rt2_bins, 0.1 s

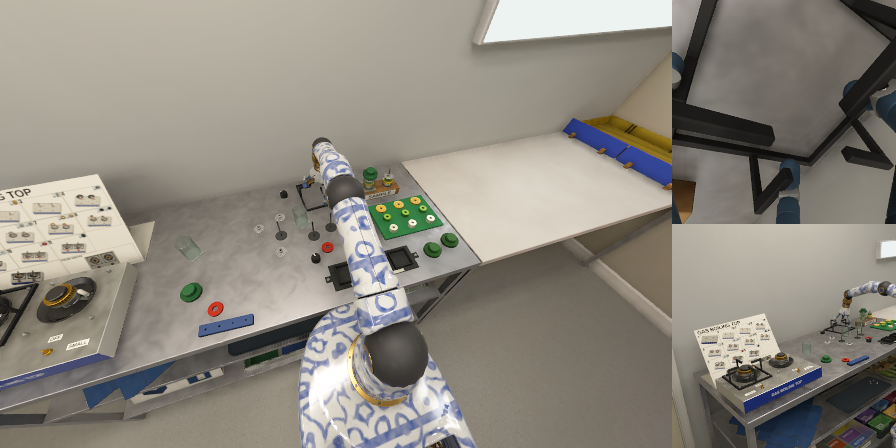R 772 -39 913, 26 2 -96, 96 6 26, 105, tips 0 -79 146, 42 30 146, -42 30 146. Base. Camera 14 128 1596, 61 -19 -77, -31 -95 0

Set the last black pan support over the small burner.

0 128 128 136 128 128 128 93 128 128 128 128 128 128 128 128 128 128 128 128
